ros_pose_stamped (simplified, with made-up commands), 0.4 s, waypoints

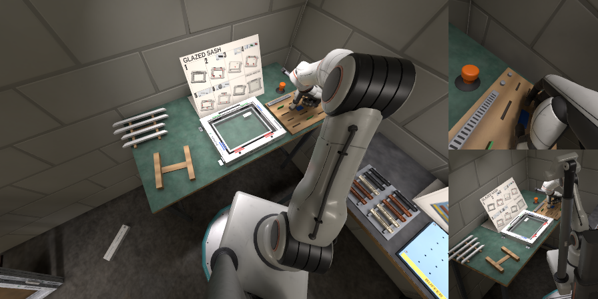R 753 -11 21, 0 1 -100, 73 -68 0, 30, tips 23 31 157, 23 102 158, 9 62 105, -14 57 94, -30 56 84. Base. Camera 4 177 698, 46 15 -87, 32 -95 0
pose: {position: {x: 0.7532, y: -0.0115, z: 0.0207}, orientation: {x: -0.916, y: -0.401, z: -0.003, w: 0.003}}
gripper: {position: 0.0297}
thumb: {thumb_x: 0.0229, thumb_y: 0.0310, thumb_z: 0.1568}
index: {index_x: 0.0229, index_y: 0.1021, index_z: 0.1584}
middle: {middle_x: 0.0091, middle_y: 0.0618, middle_z: 0.1049}
ring: {ring_x: -0.0142, ring_y: 0.0571, ring_z: 0.0937}
little: {little_x: -0.0303, little_y: 0.0558, little_z: 0.0842}
base: {forward: 0.0000, left: 0.0000, turn_left: 0.000}

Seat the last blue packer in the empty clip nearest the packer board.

pose: {position: {x: 0.7423, y: -0.0201, z: 0.0190}, orientation: {x: -0.910, y: -0.414, z: -0.004, w: 0.002}}
gripper: {position: 0.0298}
thumb: {thumb_x: 0.0228, thumb_y: 0.0311, thumb_z: 0.1568}
index: {index_x: 0.0223, index_y: 0.1019, index_z: 0.1587}
middle: {middle_x: 0.0092, middle_y: 0.0618, middle_z: 0.1050}
ring: {ring_x: -0.0143, ring_y: 0.0571, ring_z: 0.0931}
little: {little_x: -0.0297, little_y: 0.0553, little_z: 0.0845}
base: {forward: 0.0001, left: -0.0001, turn_left: 0.000}
